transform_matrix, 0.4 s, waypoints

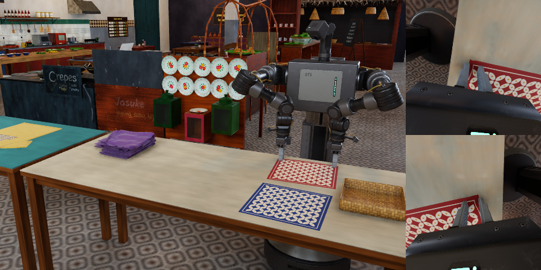R 348 -133 13, 0 0 -100, -100 -5 0, 24. L 334 130 13, 0 0 -100, 100 5 0, 19. Base. Camera 2173 256 689, -87 -40 -29, -42 91 0
right matrix: 0.047 -0.999 0.003 0.348 -0.999 -0.047 0.002 -0.133 -0.002 -0.003 -1.000 0.013; gripper: 0.024
left matrix: -0.055 0.999 -0.002 0.334 0.999 0.055 -0.002 0.130 -0.002 -0.002 -1.000 0.013; gripper: 0.019
base: 0.000 0.000 0.000

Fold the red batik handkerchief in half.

right matrix: 0.047 -0.999 0.003 0.352 -0.999 -0.047 0.000 -0.133 0.000 -0.003 -1.000 0.011; gripper: 0.013
left matrix: -0.055 0.998 -0.003 0.338 0.998 0.055 -0.003 0.130 -0.002 -0.003 -1.000 0.011; gripper: 0.015
